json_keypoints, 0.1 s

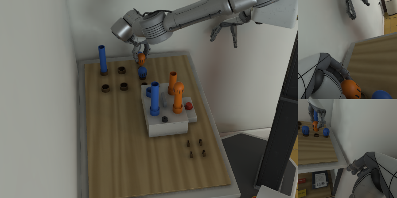R 275 -204 900, 5 33 -94, 99 -11 1, 104, tips 9 -10 133, 25 112 135, 7 113 135, -11 113 131. L 616 57 889, 1 1 -100, 32 95 1, 34, tips 14 -25 134, 26 -75 135, 7 -75 135, -11 -43 66. Base. Camera -49 1509 2079, 29 -68 -68, -92 -39 -1
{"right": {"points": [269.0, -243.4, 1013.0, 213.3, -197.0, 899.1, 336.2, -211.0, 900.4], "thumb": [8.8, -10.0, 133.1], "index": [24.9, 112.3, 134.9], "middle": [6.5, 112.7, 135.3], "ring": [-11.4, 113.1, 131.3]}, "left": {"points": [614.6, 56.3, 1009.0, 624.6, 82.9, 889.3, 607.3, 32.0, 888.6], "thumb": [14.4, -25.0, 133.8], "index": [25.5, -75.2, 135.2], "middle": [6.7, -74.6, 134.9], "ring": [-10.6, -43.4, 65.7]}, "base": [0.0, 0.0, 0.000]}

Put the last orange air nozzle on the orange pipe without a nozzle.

{"right": {"points": [269.0, -243.3, 1013.2, 213.2, -196.9, 899.3, 336.1, -210.9, 900.6], "thumb": [8.8, -9.9, 133.1], "index": [24.9, 112.2, 134.9], "middle": [6.5, 112.7, 135.4], "ring": [-11.4, 113.0, 131.4]}, "left": {"points": [597.8, 71.8, 1047.0, 604.1, 91.1, 927.1, 592.0, 54.3, 926.8], "thumb": [17.1, -53.8, 125.0], "index": [23.6, -60.3, 131.2], "middle": [6.0, -61.5, 130.4], "ring": [-10.6, -44.4, 62.7]}}
